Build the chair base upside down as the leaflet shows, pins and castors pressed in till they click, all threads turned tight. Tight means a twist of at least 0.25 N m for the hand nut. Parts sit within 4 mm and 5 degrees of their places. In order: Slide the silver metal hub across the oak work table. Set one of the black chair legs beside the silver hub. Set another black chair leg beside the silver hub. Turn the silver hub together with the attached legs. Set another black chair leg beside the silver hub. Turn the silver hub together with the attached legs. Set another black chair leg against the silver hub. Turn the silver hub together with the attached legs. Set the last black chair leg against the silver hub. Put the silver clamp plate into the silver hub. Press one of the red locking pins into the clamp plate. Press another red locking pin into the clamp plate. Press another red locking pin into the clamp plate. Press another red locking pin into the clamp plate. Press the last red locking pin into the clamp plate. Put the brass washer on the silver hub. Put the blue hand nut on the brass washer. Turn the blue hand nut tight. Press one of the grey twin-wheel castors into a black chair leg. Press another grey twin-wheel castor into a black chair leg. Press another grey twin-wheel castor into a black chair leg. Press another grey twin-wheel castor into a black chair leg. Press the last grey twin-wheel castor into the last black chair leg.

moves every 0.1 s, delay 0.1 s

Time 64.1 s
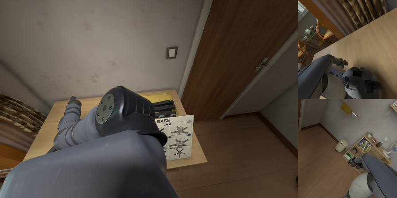C548 R621559191500600500595500531096t515488623i521606624m504606625r487607622l472604602e549505119 L362681350500600500590500543096t515510624i524397625m506397625r490459566l479461560e424605296 E572548

L500509499
hold
hold
L500500500
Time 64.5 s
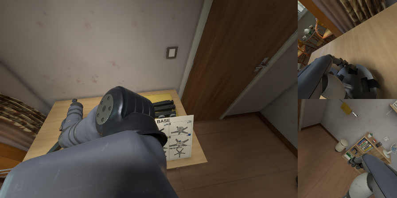C548 R621559191500600500595500531096t515488623i521606624m504606625r487607622l472604602e549505119 L362686350500600500590500543096t515511624i524397625m506397625r490459566l479461560e425607298 E572548

Lt500494501i500503500m500504500
Lt500497501i500509500m500505500
hold
Li500495498m500505500
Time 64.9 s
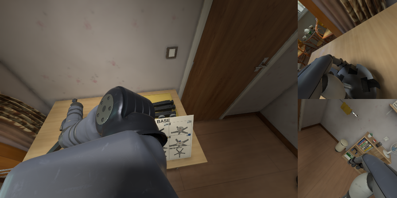C548 R621559191500600500595500531096t515488623i521606624m504606625r487607622l472604602e549505119 L362686350500600500590500543092t515509624i524404627m506400625r490459566l479461560e425607298 E572548

Li500491499m500505500
Lt500493502i500501501m500502500l500500499
Lt500475504i499518502m500508500r500500498l501499498
Lt501458502i499526501m500516499r500500497l501500497
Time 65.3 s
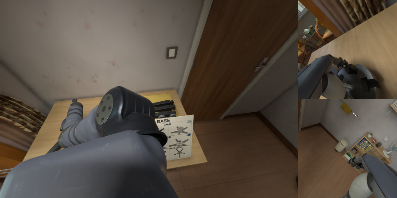C548 R621559191500600500595500531096t515488623i521606624m504606625r487607622l472604602e549505119 L362686351500600500590500543088t515507625i523404626m506405625r490459565l479461559e425607298 E572548

L499500499500502500500t502453500i499523500m500520498l501500497
L498500500500509500500t502454499i499523500m500521498r500500497l501500497
L497501501500518501500r500500497
L497500503500525501500i499524500l500500498
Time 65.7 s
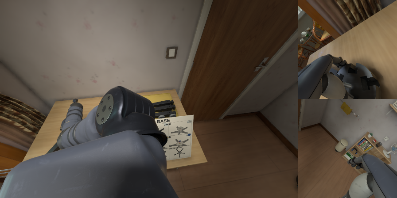C548 R621559191500600500595500531096t515488623i521606624m504606625r487607622l472604602e549505119 L362686350500600500593500536083t517503625i523405626m505405625r490459562l479461556e425606296 E572548

L498500505500530500500t496457499r500500497l500500498
L499500505500533500500
L500500504501535500500t494457499i499525500r500499497l500499498
L501500504501535500500
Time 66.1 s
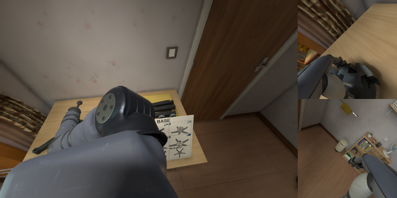C548 R621559191500600500595500531096t515488623i521606624m504606625r487607622l472604602e549505119 L361686352500600499600500494083t519503626i523404626m505405625r491460559l479461554e422604288 E572548

L501500505501535500500
L502501505501534500500r499499498l500499499
L502501504500532500500
L502501503500528500500t496457499r499499499l500499499
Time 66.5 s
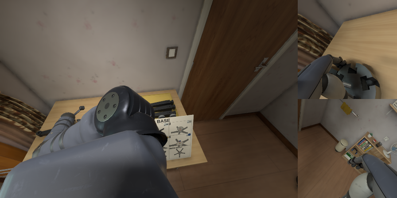C548 R621559191500600500595500531096t515488623i521606624m504606625r487607622l472604602e549505119 L362686355500600500582500443083t516503625i523405626m505405625r490458556l478459552e417597281 E572548

L502501503501523499500
L501500502501514499500
L501500501500506500500
hold
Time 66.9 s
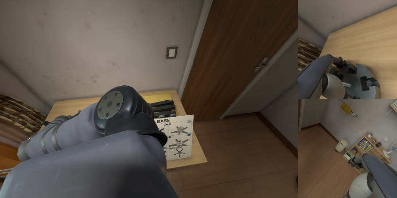C548 R621559191500600500595500531096t515488623i521606624m504606625r487607622l472604602e549505119 L362686355500600500568500427083t515503625i523405626m505405626r490458556l478459551e413591283 E572548

hold
Lt497468501i500518501m501516499
Lt499489502i500506501m501506500
Lt500501500i500499500m500499500
Lt500502500i500498500m500498500
Lt500501499i500497500m500497500
hold
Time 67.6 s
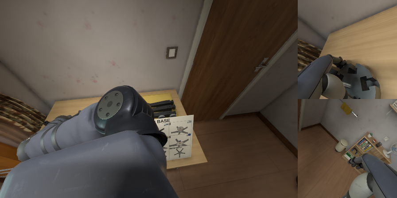C548 R621559191500600500595500531096t515488623i521606624m504606625r487607622l472604602e549505119 L362686355500600500568500427090t515507624i524402626m505403626r490458556l478459551e413590283 E572548

hold
hold
L499500500t500499501i500499500m500499500
Lt500500501i500498500m501496500r500502503l500501504
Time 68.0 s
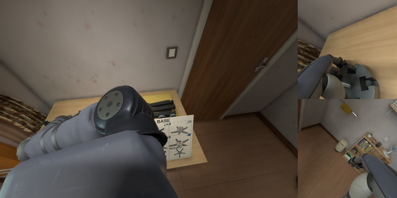C548 R621559191500600500595500531096t515488623i521606624m504606625r487607622l472604602e549505119 L363686355500600500568500426091t515507624i524401626m505401626r490458556l478459551e413590283 E572548

Lt500501500i500497500r500502506l500501503
Lt500501500
L500497500t500501500r500500504l500500502
L500485500
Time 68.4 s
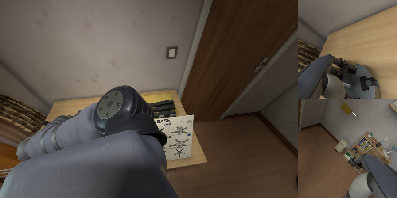C548 R621559191500600500595500531096t515488623i521606624m504606625r487607622l472604602e549505119 L362686355500600500568500426095t515508624i524398626m506397626r490460562l478460554e413590283 E572548

L500472500r500500502e496487484
L500467499t500501500r500500502l500500502e498491480
L501471500r500500502e501497482
L500483500r500500502e501499490
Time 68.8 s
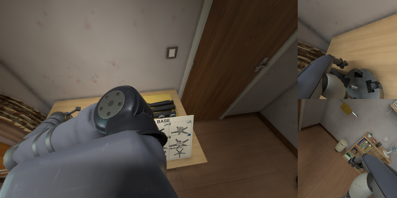C548 R621559191500600500595500531096t515488623i521606624m504606625r487607622l472604602e549505119 L363675355500600500568500426095t515509624i524399626m506397626r490460564l478460557e412587277 E572548

Ll501500501
hold
hold
L514500511500501499500t500495501i500501500m500503500l501501502e506512500
